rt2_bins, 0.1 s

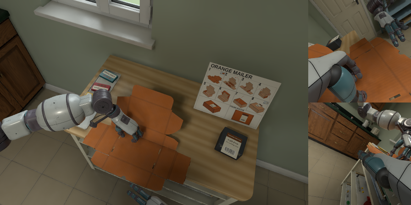R 370 -148 769, 8 24 -97, 30 92 25, 35, tips 73 128 91, 38 177 120, 6 190 126. L 618 63 871, 0 0 -100, -3 100 0, 37, tips 21 -29 153, 29 -87 154, 6 -87 155. Base. Camera 224 -156 1823, 55 15 -82, 34 -94 6

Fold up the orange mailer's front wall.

0 128 128 126 128 128 128 181 128 128 128 128 128 128 128 128 128 128 127 128 128 128 128 175 128 128 128 128 128 128 128 128 128 128 128 128
